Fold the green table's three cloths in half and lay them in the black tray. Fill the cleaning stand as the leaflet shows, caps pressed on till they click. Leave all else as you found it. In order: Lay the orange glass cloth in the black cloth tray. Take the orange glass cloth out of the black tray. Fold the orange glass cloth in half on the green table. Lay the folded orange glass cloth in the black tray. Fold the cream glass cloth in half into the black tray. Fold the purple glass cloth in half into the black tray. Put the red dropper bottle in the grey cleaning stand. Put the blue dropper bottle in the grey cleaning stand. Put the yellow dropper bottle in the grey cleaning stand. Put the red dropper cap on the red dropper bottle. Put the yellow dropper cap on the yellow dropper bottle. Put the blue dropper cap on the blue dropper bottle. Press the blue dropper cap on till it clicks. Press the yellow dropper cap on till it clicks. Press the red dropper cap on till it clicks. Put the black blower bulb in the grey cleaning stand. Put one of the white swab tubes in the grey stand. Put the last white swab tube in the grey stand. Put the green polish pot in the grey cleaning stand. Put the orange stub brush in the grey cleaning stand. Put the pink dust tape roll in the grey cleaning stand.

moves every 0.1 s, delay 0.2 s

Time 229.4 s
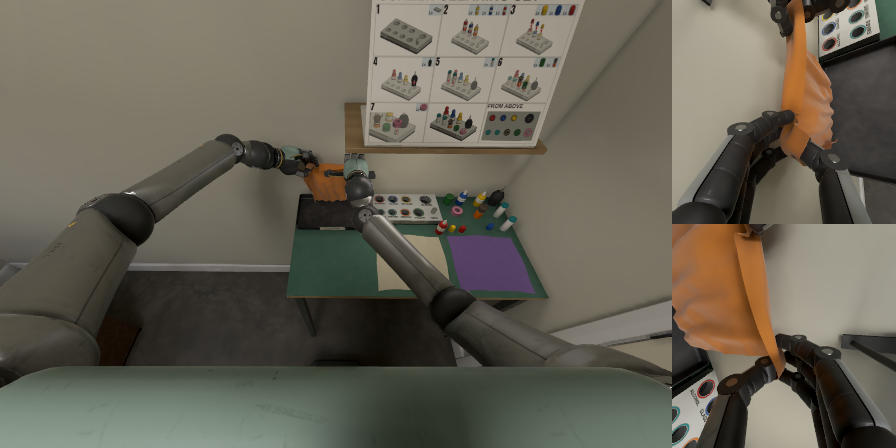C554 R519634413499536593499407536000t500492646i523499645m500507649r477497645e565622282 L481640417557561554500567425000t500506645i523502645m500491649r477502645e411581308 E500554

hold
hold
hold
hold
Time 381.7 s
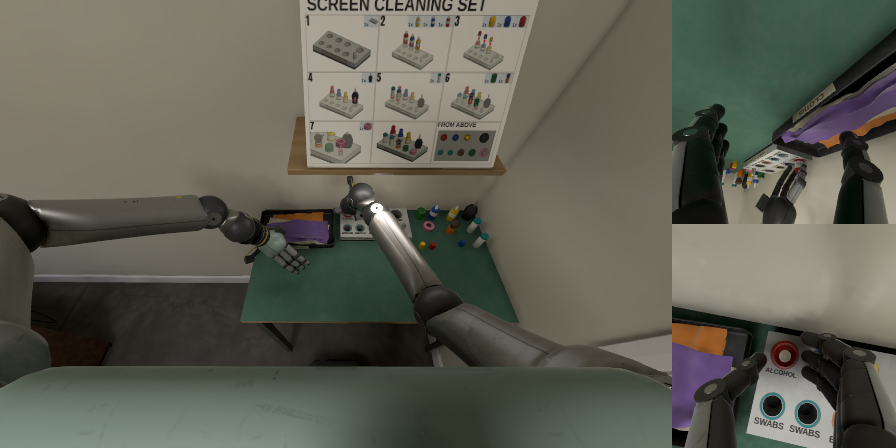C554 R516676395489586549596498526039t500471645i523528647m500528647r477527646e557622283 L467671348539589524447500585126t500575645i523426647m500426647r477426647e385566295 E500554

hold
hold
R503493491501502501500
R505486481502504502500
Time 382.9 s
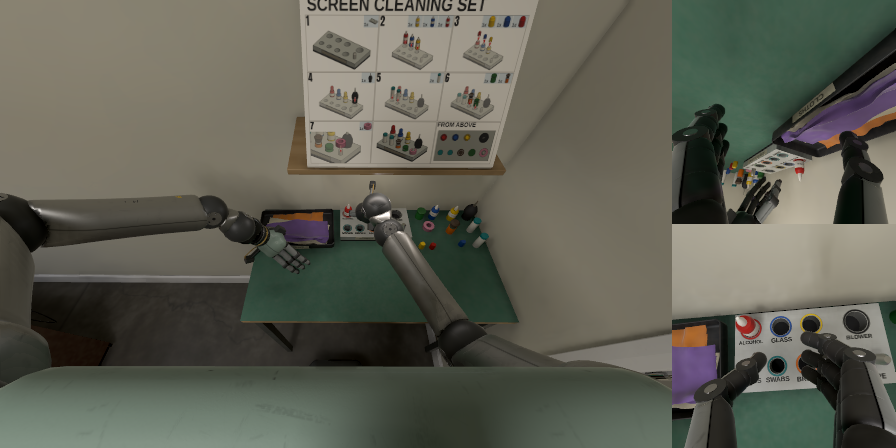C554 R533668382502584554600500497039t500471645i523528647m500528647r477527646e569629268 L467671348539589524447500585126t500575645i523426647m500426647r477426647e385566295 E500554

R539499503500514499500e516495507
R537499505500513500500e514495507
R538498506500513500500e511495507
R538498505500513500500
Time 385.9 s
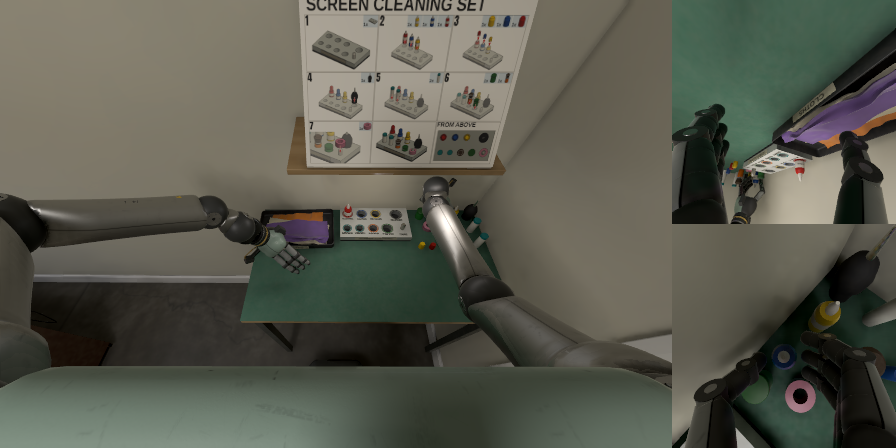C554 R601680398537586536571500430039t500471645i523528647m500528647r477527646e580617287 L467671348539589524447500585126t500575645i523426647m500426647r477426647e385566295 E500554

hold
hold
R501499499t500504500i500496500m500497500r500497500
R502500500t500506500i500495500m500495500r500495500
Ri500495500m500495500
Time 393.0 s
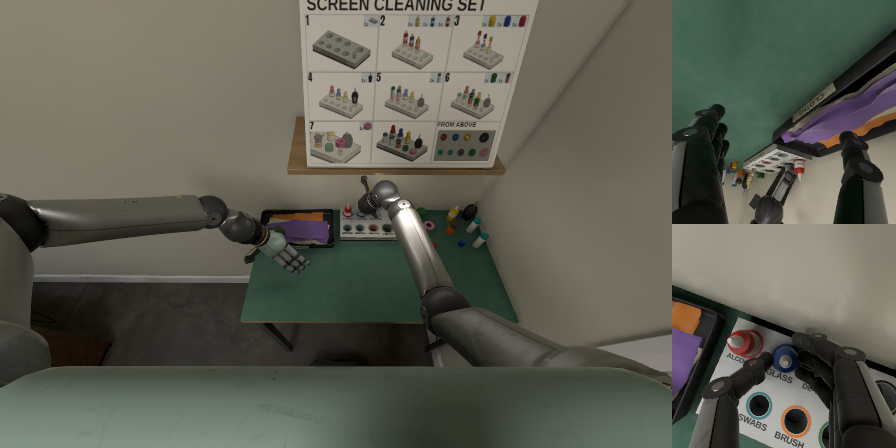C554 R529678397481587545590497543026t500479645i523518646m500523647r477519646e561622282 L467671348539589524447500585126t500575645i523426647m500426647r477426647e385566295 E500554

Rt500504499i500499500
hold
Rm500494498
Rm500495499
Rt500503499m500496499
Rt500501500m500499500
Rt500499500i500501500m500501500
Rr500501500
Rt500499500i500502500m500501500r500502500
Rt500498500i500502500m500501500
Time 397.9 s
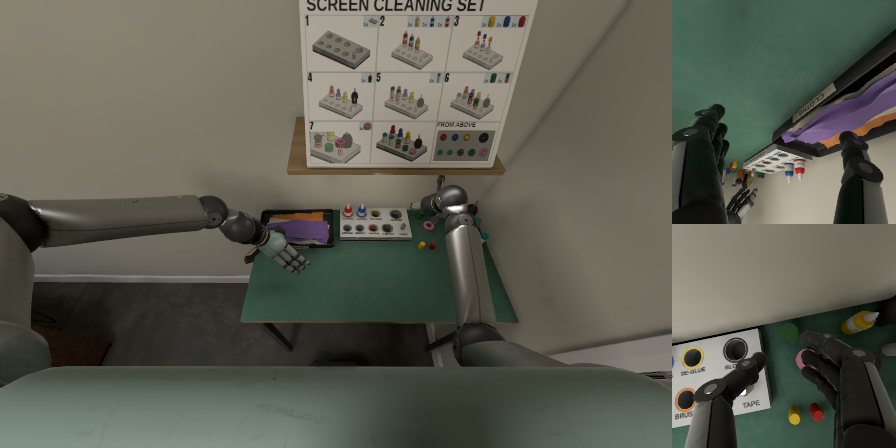C554 R588667388508584554599500485039t500471645i523528647m500528647r477527647e577629267 L467671348539589524447500585126t500575645i523426647m500426647r477426647e385566295 E500554

R543500506499506500500
R540501506498505500500
R536502506498505500500
R525508506
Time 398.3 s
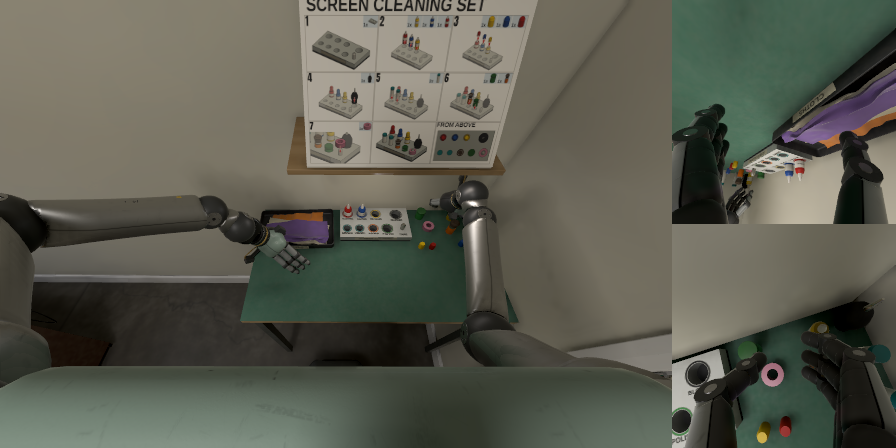C554 R606667391513585552597500475039t500471645i523528647m500528647r477527647e581626272 L467671348539589524447500585126t500575645i523426647m500426647r477426647e385566295 E500554

R517514506500502500500
R508516505
R503514504
R501508501e506496504
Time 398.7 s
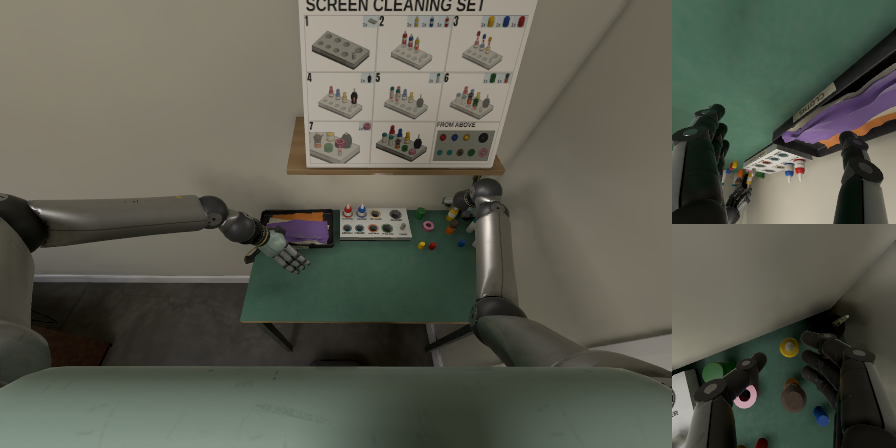C554 R618671394515586549595500470039t500471645i523528647m500528647r477527647e585622278 L467671348539589524447500585126t500575645i523426647m500426647r477426647e385566295 E500554

hold
hold
hold
hold
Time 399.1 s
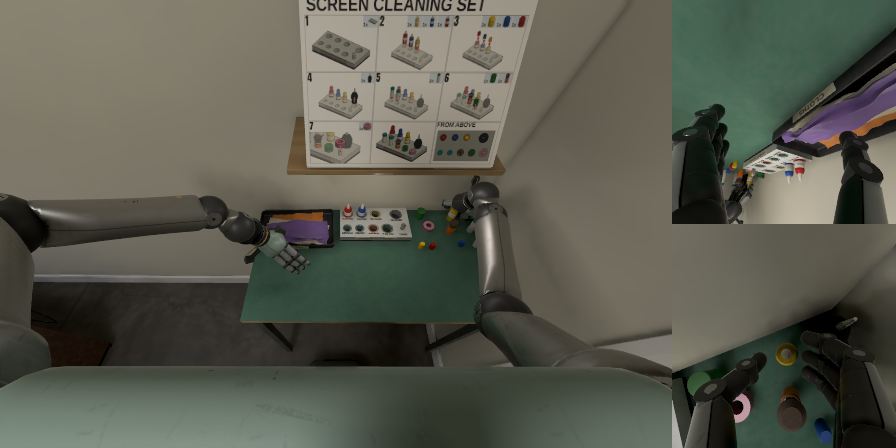C554 R619675395516586549595500469039t500471645i523528647m500528647r477527647e587621279 L467671348539589524447500585126t500575645i523426647m500426647r477426647e385566295 E500554

hold
hold
R499499499
R498499499
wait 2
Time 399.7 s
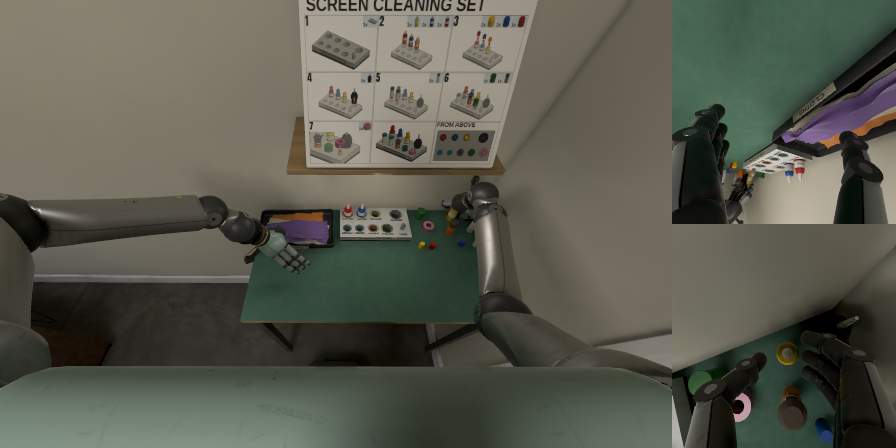C554 R619675395516586549595500469039t500471645i523528647m500528647r477527647e587621279 L467671348539589524447500585126t500575645i523426647m500426647r477426647e385566295 E500554

hold
R501501499
R502504500
R502505501
R502506501
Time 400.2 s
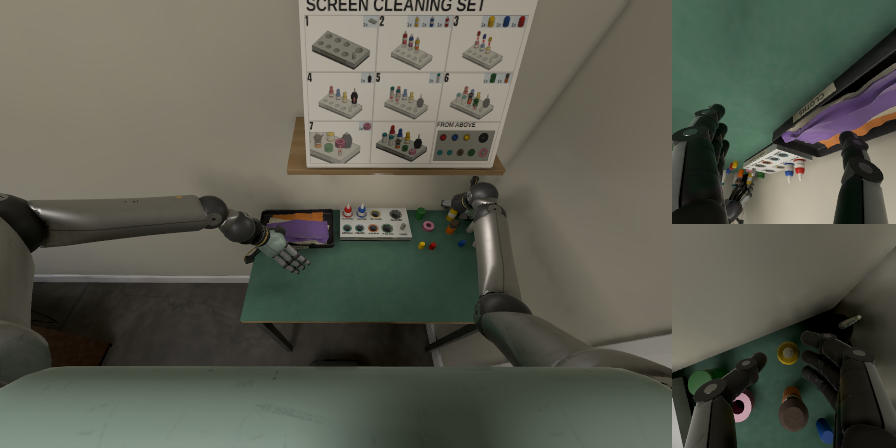C554 R619676395516586549595500469039t500471645i523528647m500528647r477527647e587621279 L467671348539589524447500585126t500575645i523426647m500426647r477426647e385566295 E500554

R502507501
R501506501
R501504500
R501502499
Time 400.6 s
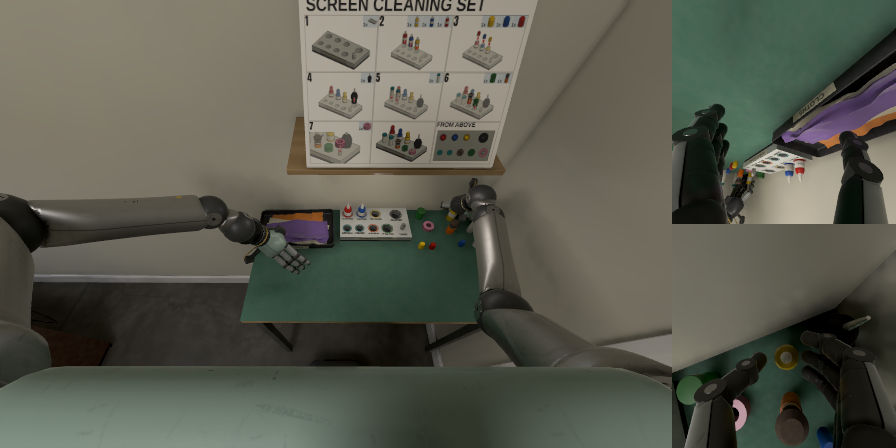C554 R620679397515586549595500470039t500471645i523528647m500528647r477527647e587620280 L467671348539589524447500585126t500575645i523426647m500426647r477426647e385566295 E500554

R500500499
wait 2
R500499499t500504500i500496500m500497500r500497500
R501499498t500506500i500494500m500495500r500495500
hold
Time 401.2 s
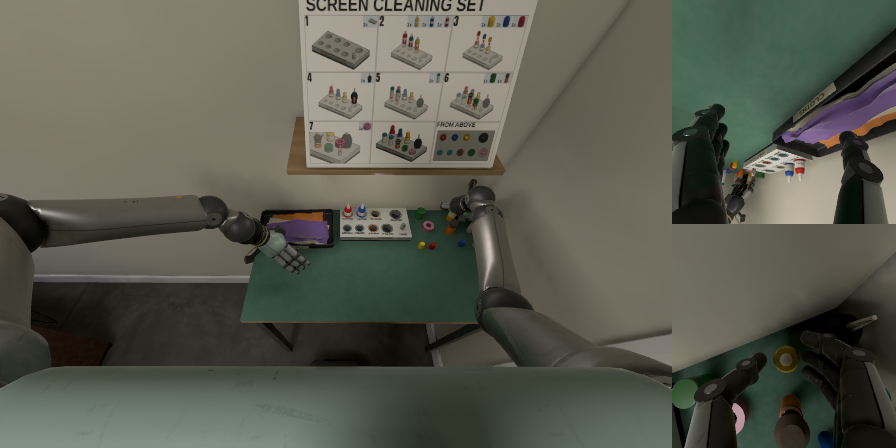C554 R620681397516586549595500470039t500471645i523528647m500528647r477527647e587619281 L467671348539589524447500585126t500575645i523426647m500426647r477426647e385566295 E500554

Rt500506500i500494500m500495500r500495500
Rt500502499i500499499m500499500r500499500
Rt500507498i500496499m500497499r500497499
Rt500511496i500495498m500494498r500495498
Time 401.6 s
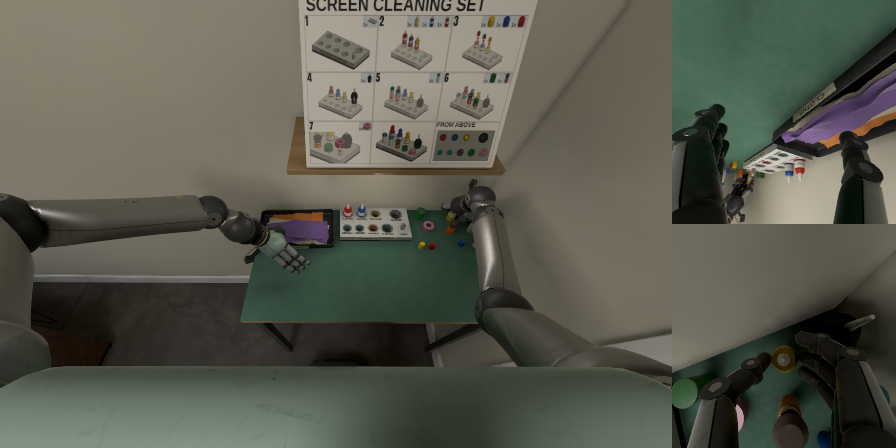C554 R620681397516586549595500470028t500477645i523521647m500523647r477522646e587619281 L467671348539589524447500585126t500575645i523426647m500426647r477426647e385566295 E500554

R500499499t500513495i500493498m500492498r500494498
Rt500511496
Rt500508498m500489498r500497500
Rt500506499i500499500m500488497
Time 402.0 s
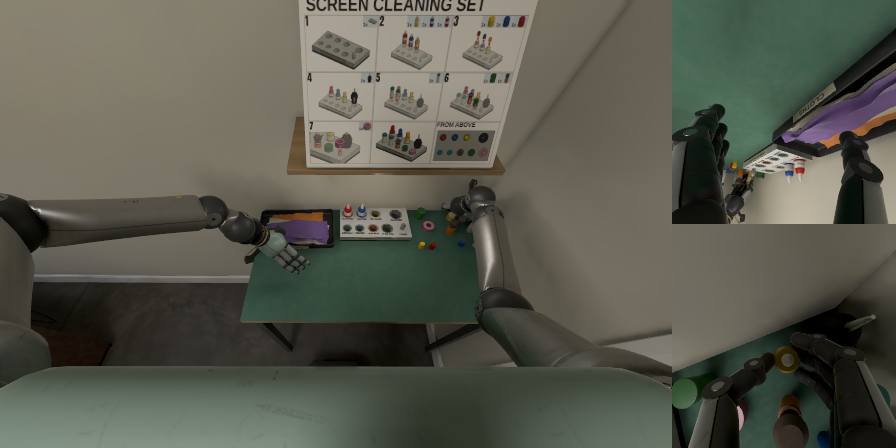C554 R620681397516586549595500470025t500482643i523516645m500524647r477517645e587619281 L467671348539589524447500585126t500575645i523426647m500426647r477426647e385566295 E500554

Rt500504499m500490497
R500498499t500503500i500501501m500492498r500501501
R499490499t500501500i500502501m500493498r500503501
R497481499i500503501m500494499
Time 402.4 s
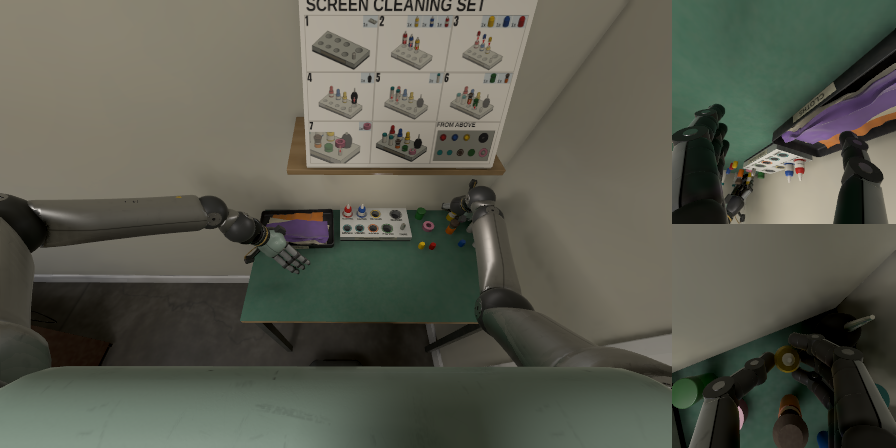C554 R620681397516586549595500470025t500482644i523514645m500524647r477515645e587619281 L467671348539589524447500585126t500575645i523426647m500426647r477426647e385566295 E500554

R491473497501498500500t500501500r500503501
R484469496501495499500t500500499i500502501m500495499
R477477496501493499500t500500499i500502501
R472489496501492500500t500501500m500496499r500502500
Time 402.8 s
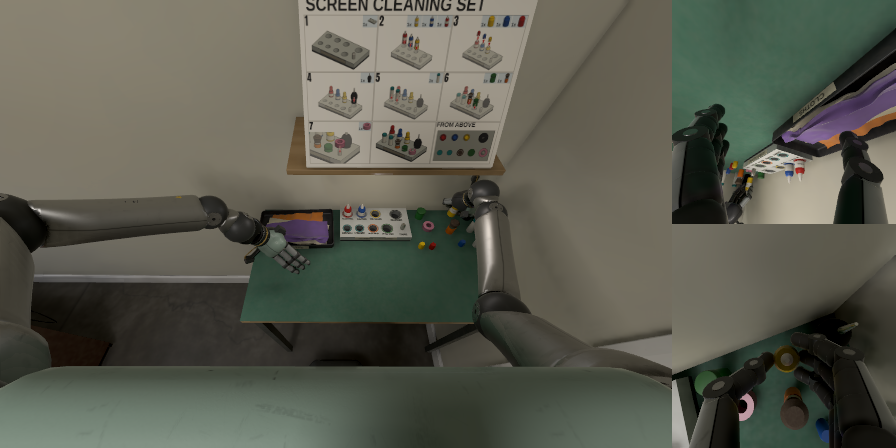C554 R617672396515585550596500472026t500480645i523517646m500524647r477518646e586621279 L467671348539589524447500585126t500575645i523426647m500426647r477426647e385566295 E500554

R468496497500490501500m500496499r500501500
R466497498500489500500t500503500i500499500m500495499r500499500
R464499498500489500500t500504499e491503498
R462499498500489500500
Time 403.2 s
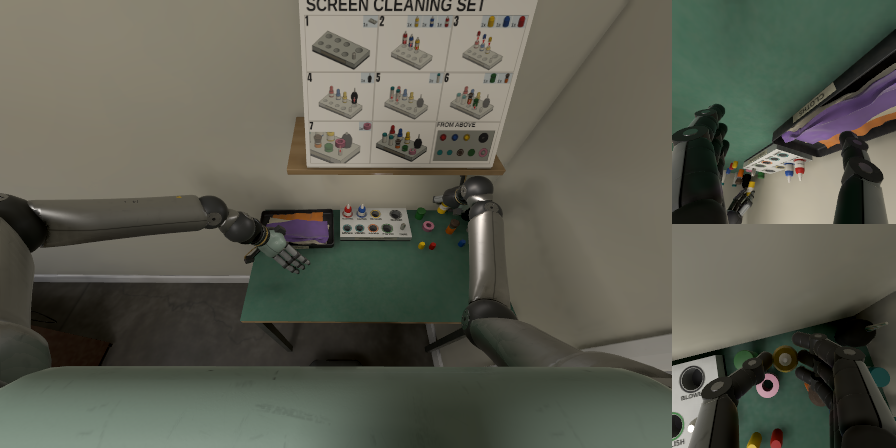C554 R605667395508585553599500485027t500479645i523518646m500523647r477520646e581624276 L467671348539589524447500585126t500575645i523426647m500426647r477426647e385566295 E500554

R461498499500488500500t500503499
R460499499500488501500t500502500m500496499r500501500
R462499499500489501500i500501500
R464499499500490500500t500501500
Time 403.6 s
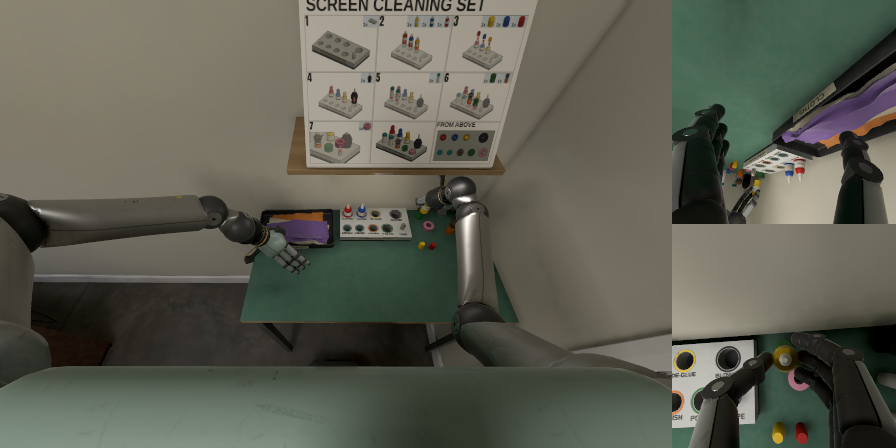C554 R587667395499585553600499502026t500479645i523517646m500523647r477518646e576625275 L467671348539589524447500585126t500575645i523426647m500426647r477426647e385566295 E500554

R464499499499490499500m500497499
R464500498499490499500
R463500499500490500500e493498505
R464500500500490500500
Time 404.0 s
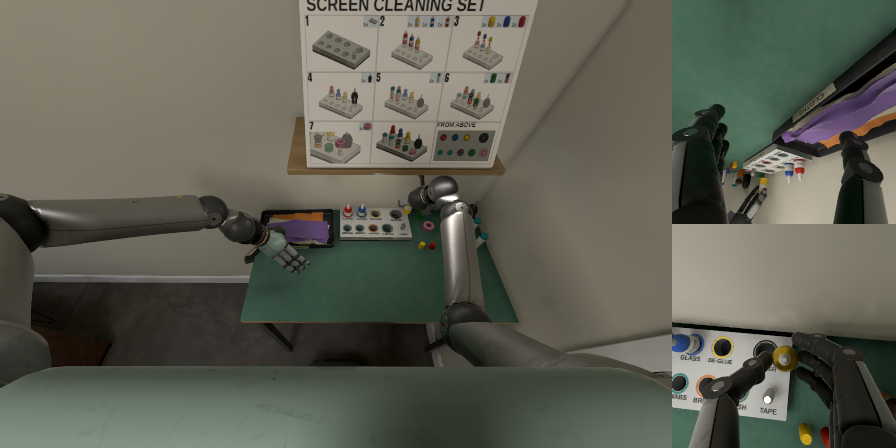C554 R571667395491585552598499518027t500478646i523518646m500523647r477519646e570626275 L467671348539589524447500585126t500575645i523426647m500426647r477426647e385566295 E500554

R465500501500490499500
R466500501500491499500
R470504502500492500500
R474508502500493500500
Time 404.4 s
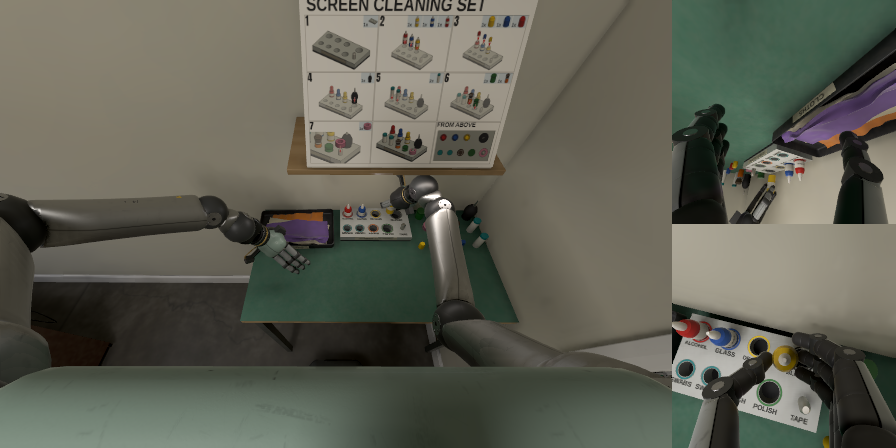C554 R554667395485585550594498533027t500478646i523518646m500523647r477519646e567625277 L467671348539589524447500585126t500575645i523426647m500426647r477426647e385566295 E500554

R481508502500494500500
R488506501500496500500r500501500
R495503500
hold
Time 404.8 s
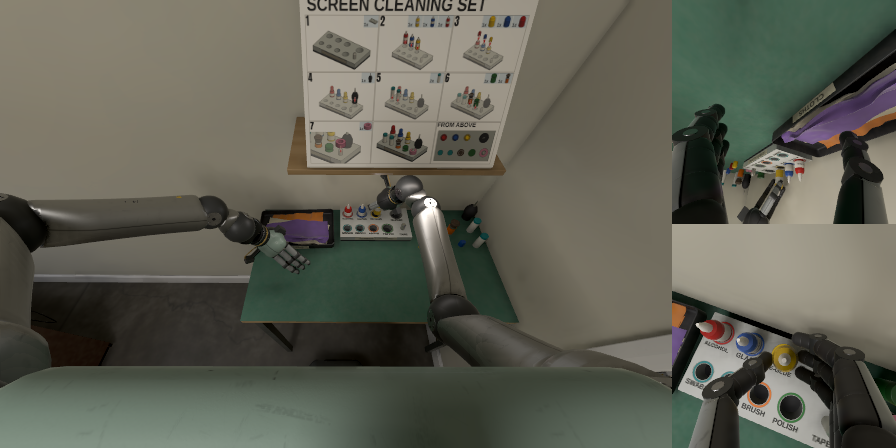C554 R544671396481586548591497542027t500478646i523518646m500523647r477519646e564624279 L467671348539589524447500585126t500575645i523426647m500426647r477426647e385566295 E500554

hold
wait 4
R501499498
hold
R501499499
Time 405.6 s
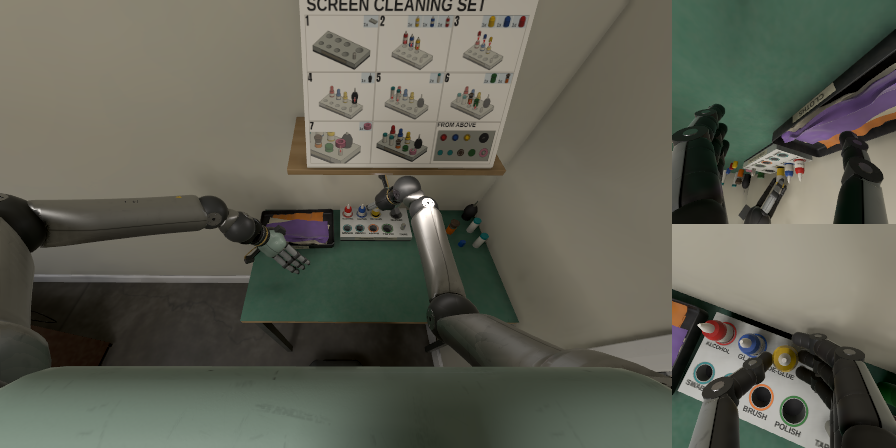C554 R543671396480586548590497543027t500478646i523518646m500523647r477520646e564624280 L467671348539589524447500585126t500575645i523426647m500426647r477426647e385566295 E500554

hold
hold
R502500499499500501500
hold
R502500499498500501500
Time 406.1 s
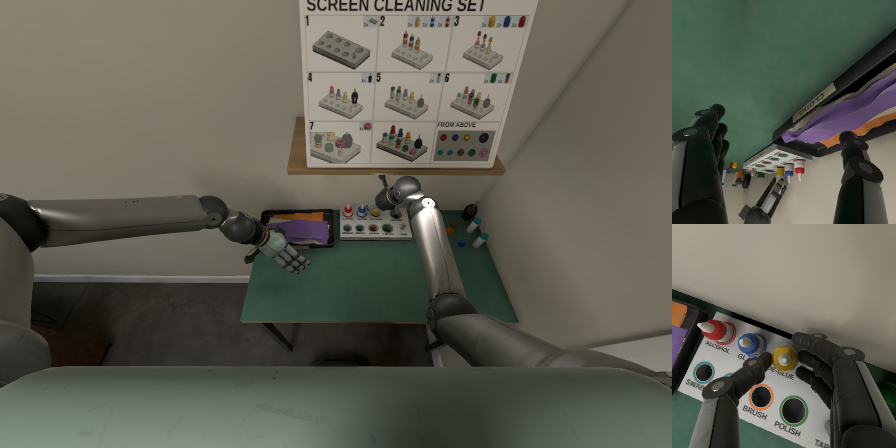C554 R543671396480586548590497543027t500478646i523518646m500523647r477520646e564624280 L467671348539589524447500585126t500575645i523426647m500426647r477426647e385566295 E500554

R502501499498500502500
R501500499
hold
hold
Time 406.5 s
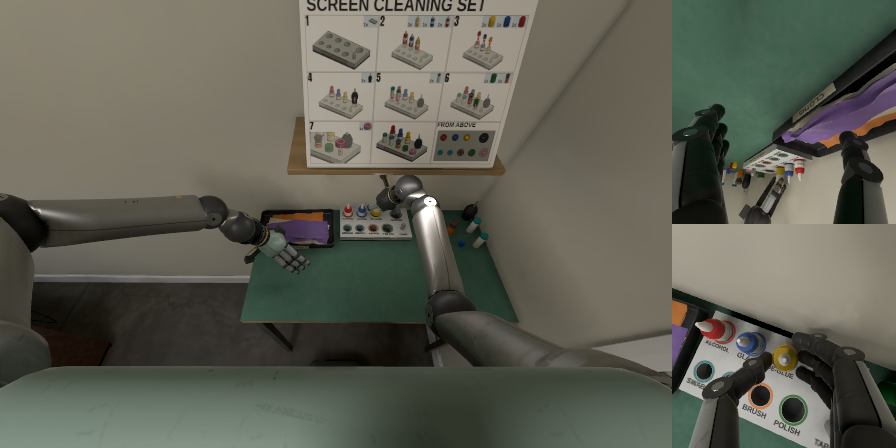C554 R544672396478586545590500543027t500478646i523518646m500523647r477520646e563623281 L467671348539589524447500585126t500575645i523426647m500426647r477426647e385566295 E500554

hold
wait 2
R501500499
R501501498
R501502498
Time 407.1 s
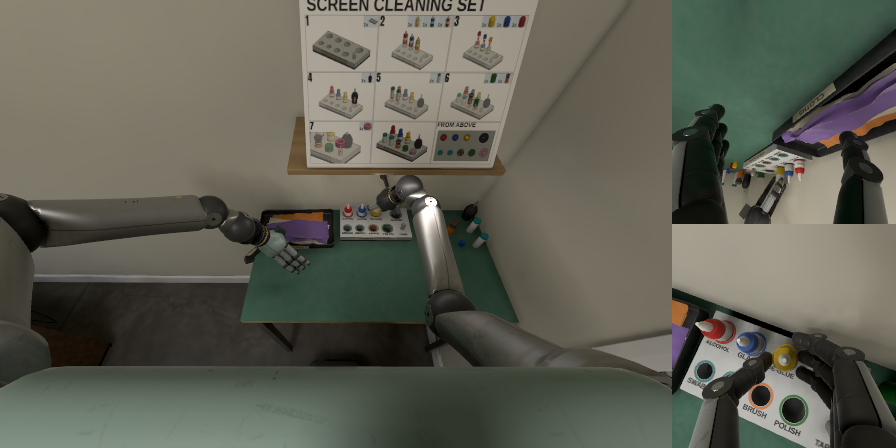C554 R544672396478586545590501543027t500478646i523518646m500523647r477520646e563623281 L467671348539589524447500585126t500575645i523426647m500426647r477426647e385566295 E500554

R500503499
R500504499
R501505499
R501507499
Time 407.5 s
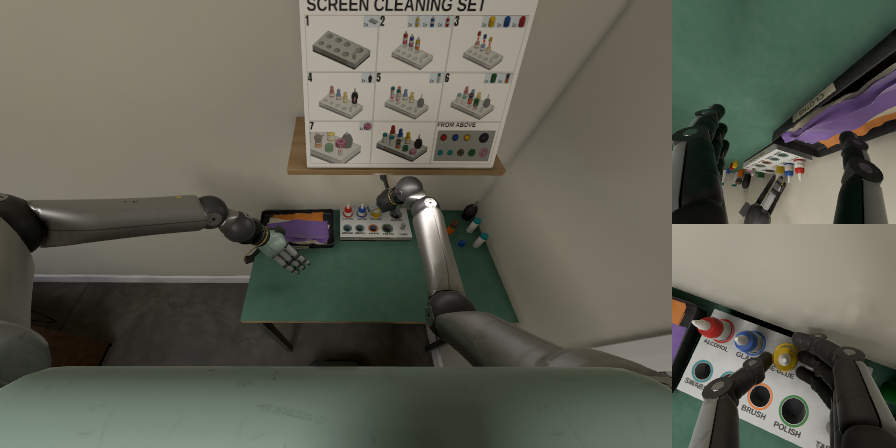C554 R544674396478587545590501543027t500478646i523518646m500523647r477520646e563623281 L467671348539589524447500585126t500575645i523426647m500426647r477426647e385566295 E500554

R501507499
R501506499
R500504499
hold
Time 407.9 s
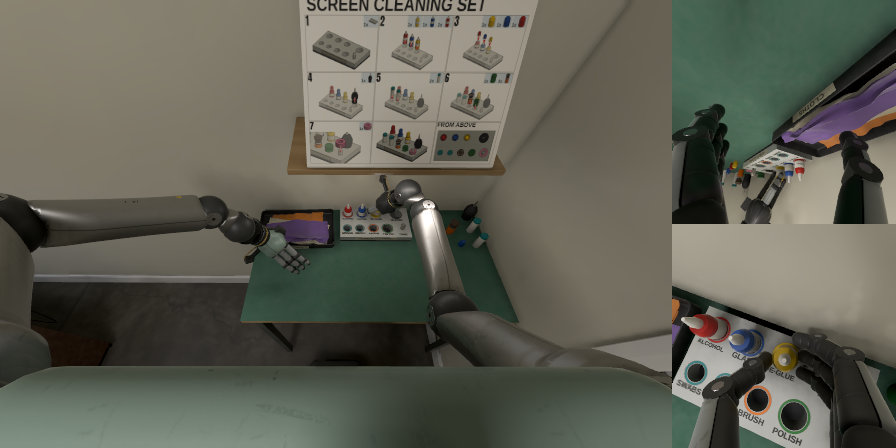C554 R544677396478587545590501543027t500478646i523518646m500523647r477520646e564623281 L467671348539589524447500585126t500575645i523426647m500426647r477426647e385566295 E500554

hold
hold
Rm500498500
Rt500501500m500499500
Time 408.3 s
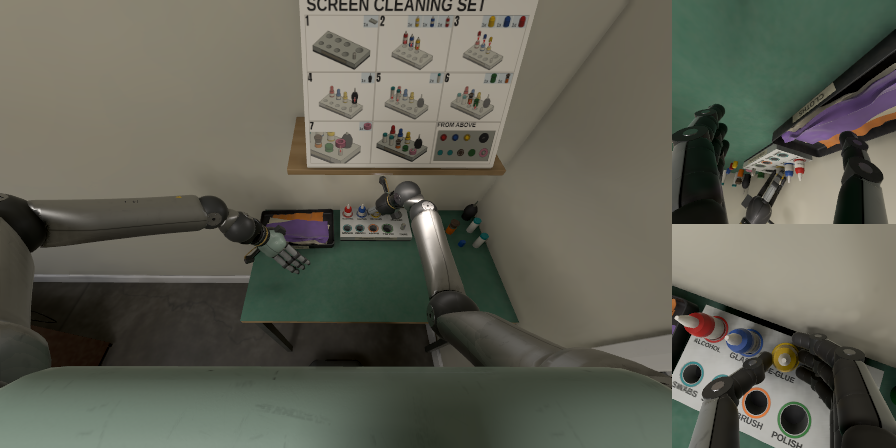C554 R544678396478586545590501543027t500478646i523518646m500523647r477520646e564623281 L467671348539589524447500585126t500575645i523426647m500426647r477426647e385566295 E500554

Rt500499500m500501500
Ri500501500r500501500
Rt500498500i500502500m500501500r500502500
Rm500501500
Rt500497500i500504500m500503500r500504500
Rt500493500i500508500m500506500r500507500
Rm500505499r500505500
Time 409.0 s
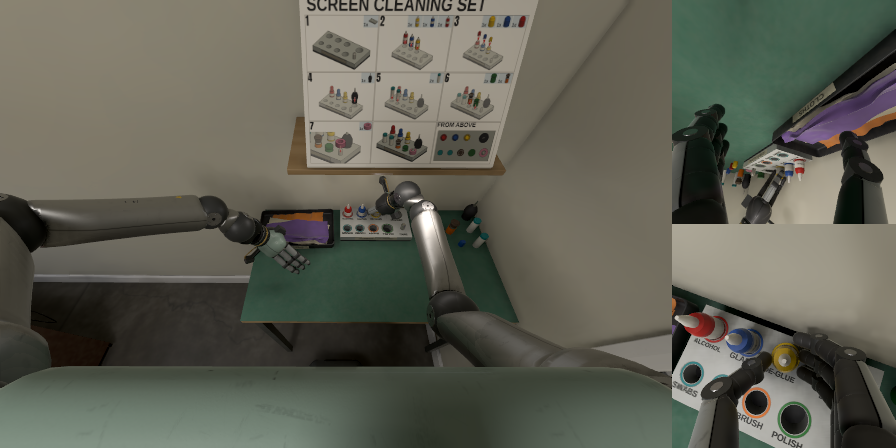C554 R544678396478586545590501543030t500477646i523519646m500524647r477522646e564623281 L467671348539589524447500585126t500575645i523426647m500426647r477426647e385566295 E500554

Rt500496499m500502499
Rm500499499
hold
Rm500499500
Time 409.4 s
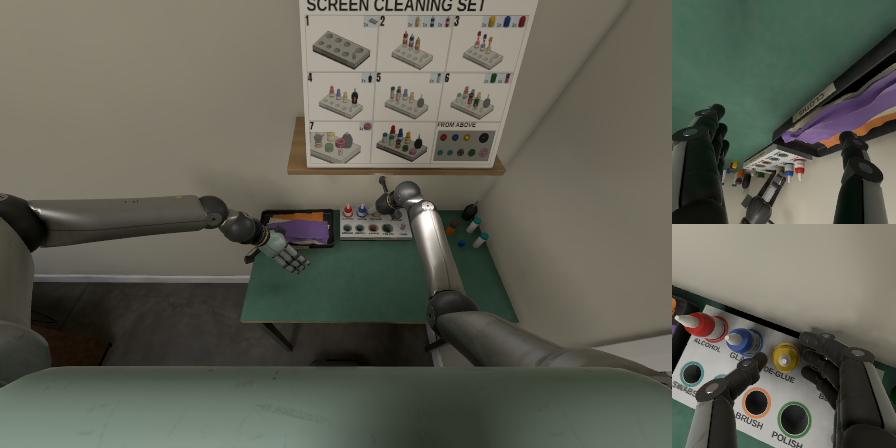C554 R544678396478586545590501543040t500471645i523527647m500529646r477527647e564623281 L467671348539589524447500585126t500575645i523426647m500426647r477426647e385566295 E500554

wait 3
R501499498
R502496497
R502492496
R502490495
R502490496
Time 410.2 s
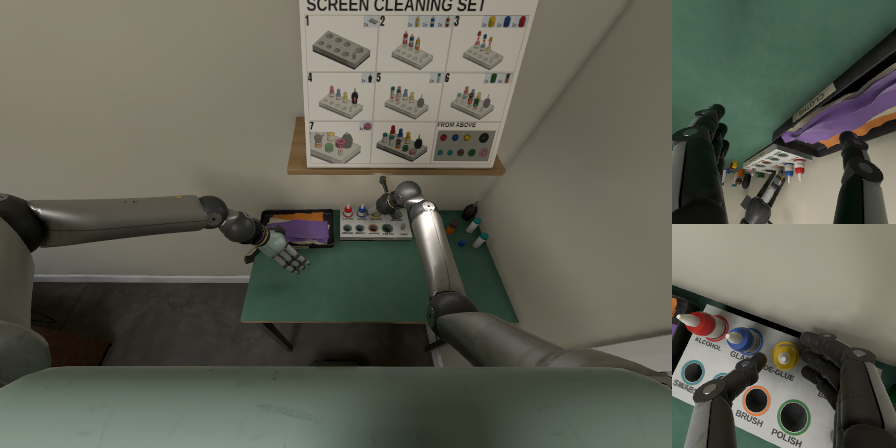C554 R544677396478586545590501543039t500471645i523527647m500528646r477527647e564623280 L467671348539589524447500585126t500575645i523426647m500426647r477426647e385566295 E500554

R502494497
hold
hold
hold
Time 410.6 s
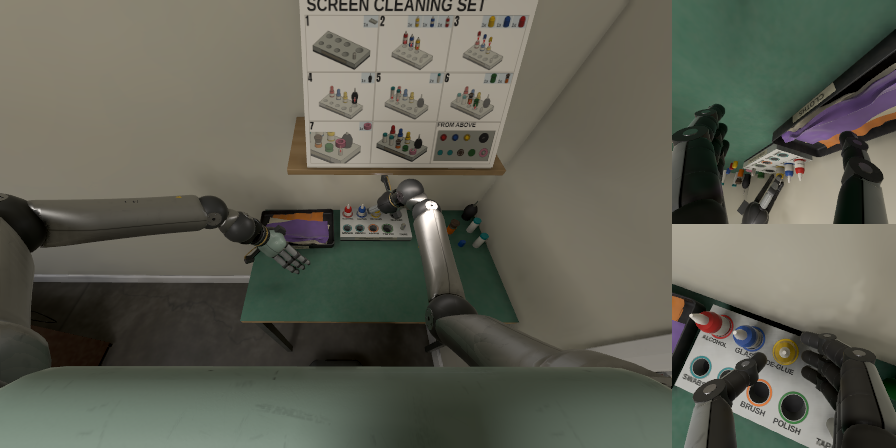C554 R545674395478586545591501543039t500471645i523527647m500528646r477527647e563624279 L467671348539589524447500585126t500575645i523426647m500426647r477426647e385566295 E500554

R504492491501504500500
R508486481501508500500
R512485475501512500500e504513475
R515487474501515500500
R517493477500517500500
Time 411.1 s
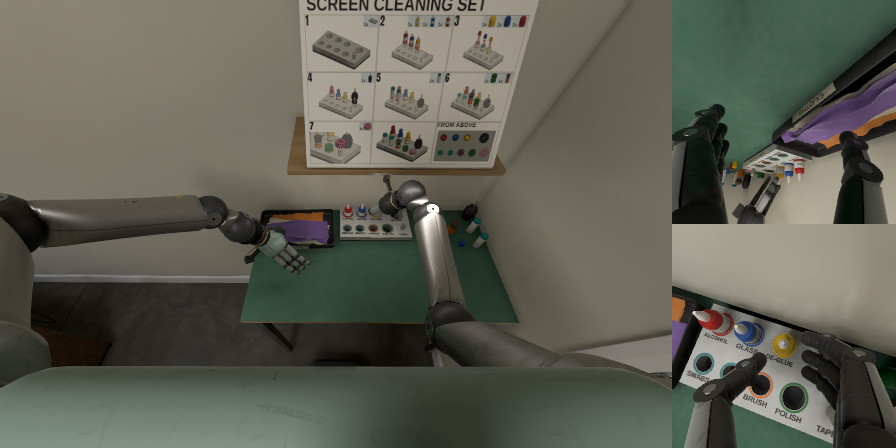C554 R546672391481586547593500537039t500471645i523527647m500528646r477527647e563627274 L467671348539589524447500585126t500575645i523426647m500426647r477426647e385566295 E500554

R517498481500518500500
R518500484500518500500
R517500486500517500500
R517499487500517500500
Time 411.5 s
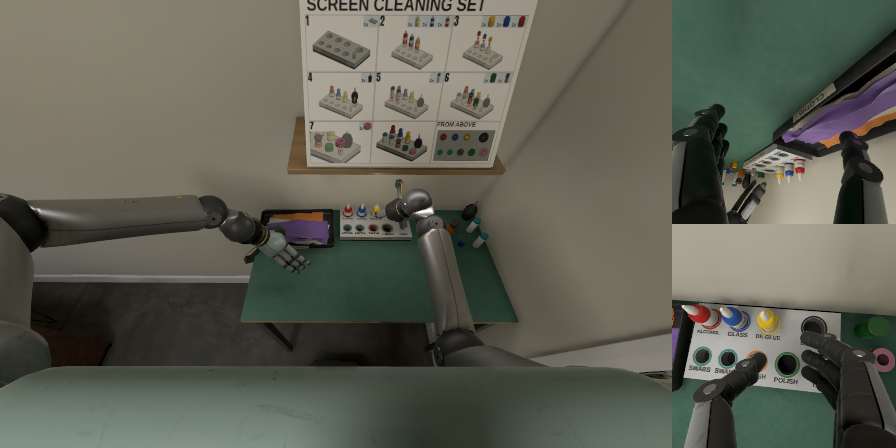C554 R554668382493586551599500513039t500471645i523527647m500528646r477527647e568631263 L467671348539589524447500585126t500575645i523426647m500426647r477426647e385566295 E500554

R518500488499518500500
R519500489499518500500
R519499490500518499500
R519500490500518499500
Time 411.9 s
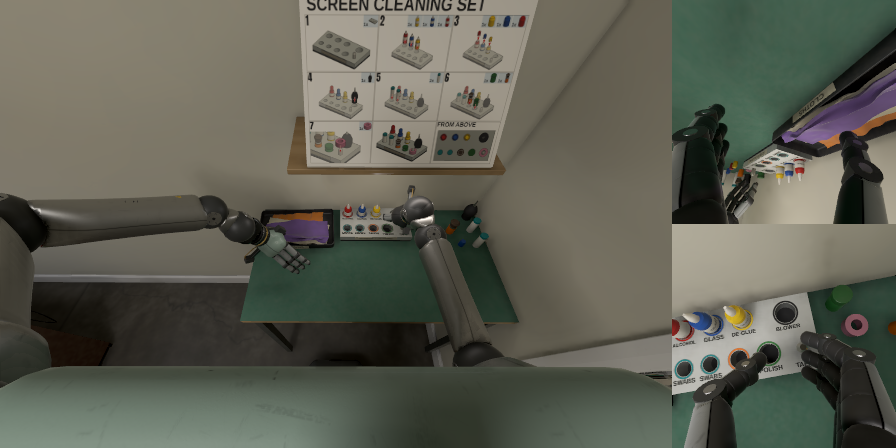C554 R562668376507586550599501486039t500471645i523527647m500528646r477527647e576632258 L467671348539589524447500585126t500575645i523426647m500426647r477426647e385566295 E500554

R520500490499518500500
R519500489499517500500
R520501488499517499500
R523502488499518499500
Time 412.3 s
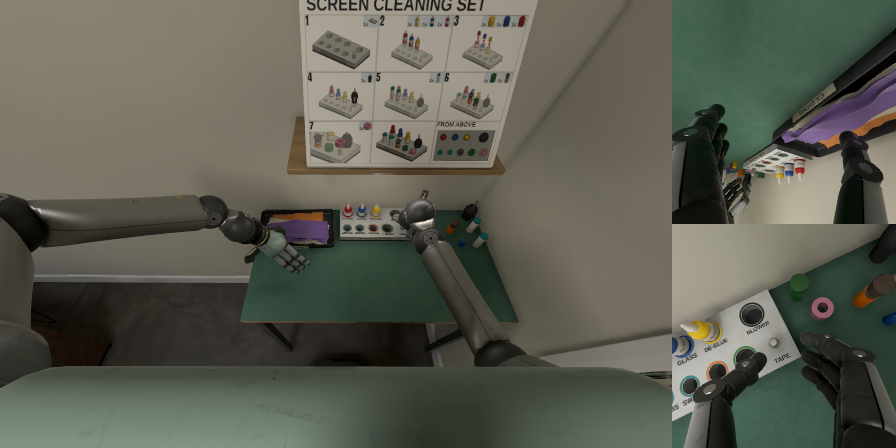C554 R570669372520586546591500459039t500471645i523527647m500528646r477527647e586630259 L467671348539589524447500585126t500575645i523426647m500426647r477426647e385566295 E500554

R524503488499518499500
R524505488498518498500
R523506489498518498500
R521508492499518499500
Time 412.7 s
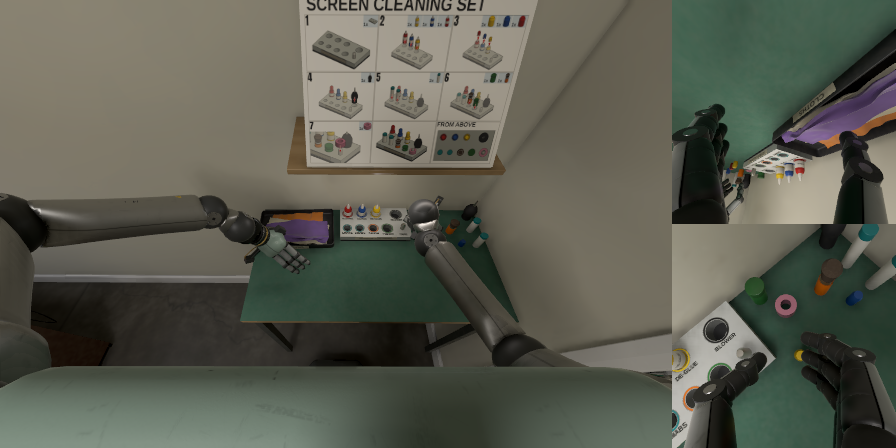C554 R580670367533587538577499436039t500471645i523527647m500528646r477527647e594626261 L467671348539589524447500585126t500575645i523426647m500426647r477426647e385566295 E500554

R518511494499517499500
R513514496499516499500
R508516499499513500500
R504517500499509500500
